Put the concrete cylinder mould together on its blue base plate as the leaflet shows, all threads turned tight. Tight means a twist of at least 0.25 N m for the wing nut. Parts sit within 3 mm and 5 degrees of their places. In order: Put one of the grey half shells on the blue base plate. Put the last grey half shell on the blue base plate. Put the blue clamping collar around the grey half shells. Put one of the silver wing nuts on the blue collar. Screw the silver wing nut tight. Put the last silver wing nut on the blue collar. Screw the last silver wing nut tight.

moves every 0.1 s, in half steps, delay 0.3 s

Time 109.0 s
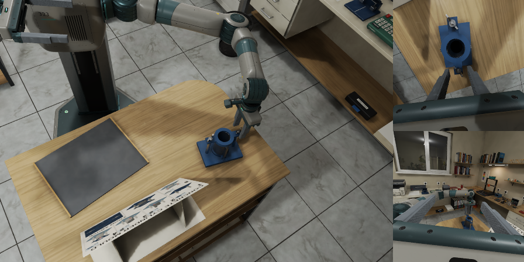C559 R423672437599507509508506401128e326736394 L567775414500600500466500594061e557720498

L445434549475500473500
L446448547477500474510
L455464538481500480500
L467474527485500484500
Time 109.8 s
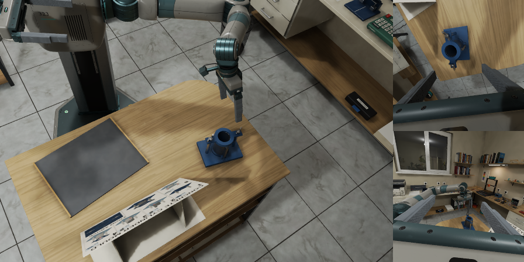C559 R423671438599507509509506401128e326736394 L555753424523595480469526591128e558714517

hold
hold
hold
hold
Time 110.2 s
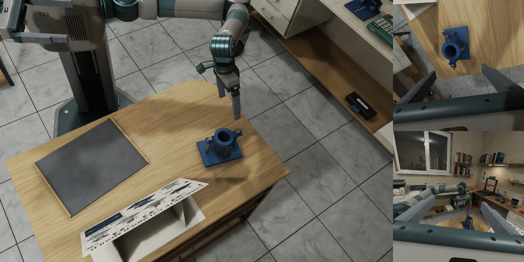C559 R423672437599507509508506401128e326736394 L554753425524595479469528591128e558714518

hold
hold
hold
hold
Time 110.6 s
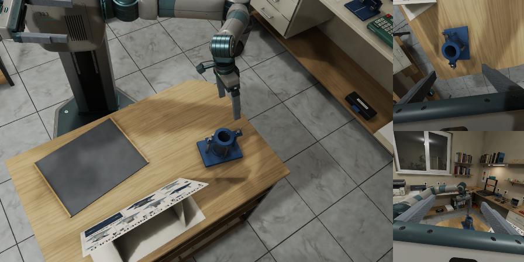C559 R423672438599507509508506401128e326736394 L554753425524595479469528591128e558714518

hold
hold
hold
hold
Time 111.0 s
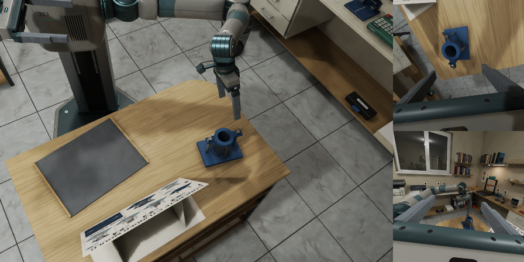C559 R423672438599507509508506401128e326736394 L554753425524595479469528591128e558714518

done
